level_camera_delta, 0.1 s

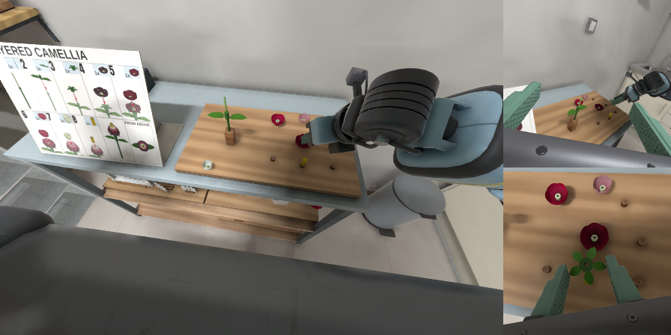R 161 316 287, -9 84 54, 99 0 16, 46. L -331 82 232, 84 7 53, 54 -7 -84, 110. Base. Camera 448, 0 85 53, 100 0 0

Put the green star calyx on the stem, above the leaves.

R459476514500500500499 L500500500
